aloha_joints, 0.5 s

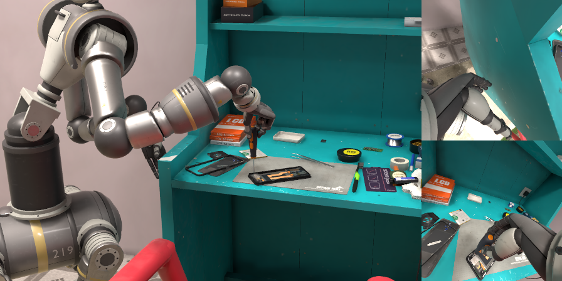R joints 5 56 53 109 90 -80 -14, 516 -486 874, -2 23 -97, 98 21 3, 14, tips 14 25 105, 21 52 106, 6 50 105, -9 37 47, -18 35 43. L joints 33 -1 -69 120 0 -86 133, 356 -233 727, -15 -90 -41, -48 -30 83, 81, tips 13 10 103, 18 -89 104, 3 -89 105, -11 -90 102, -24 -88 86. Torso joints 112. Camera -230 -1834 1407, 39 86 -34, 90 -43 -3
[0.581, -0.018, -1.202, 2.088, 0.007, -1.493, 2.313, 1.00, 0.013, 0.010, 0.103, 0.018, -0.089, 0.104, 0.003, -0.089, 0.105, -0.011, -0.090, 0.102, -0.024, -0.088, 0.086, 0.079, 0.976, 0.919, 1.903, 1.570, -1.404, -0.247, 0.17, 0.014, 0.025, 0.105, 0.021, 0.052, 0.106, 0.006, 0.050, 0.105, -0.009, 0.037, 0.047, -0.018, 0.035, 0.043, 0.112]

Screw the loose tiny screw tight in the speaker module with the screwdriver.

[0.581, -0.019, -1.202, 2.088, 0.007, -1.494, 2.313, 1.00, 0.013, 0.010, 0.103, 0.018, -0.089, 0.104, 0.003, -0.089, 0.105, -0.011, -0.090, 0.102, -0.024, -0.088, 0.086, 0.052, 0.930, 0.947, 1.983, 1.457, -1.365, -0.057, 0.00, 0.017, 0.036, 0.102, 0.018, 0.042, 0.102, 0.006, 0.050, 0.105, -0.009, 0.037, 0.046, -0.018, 0.035, 0.043, 0.112]
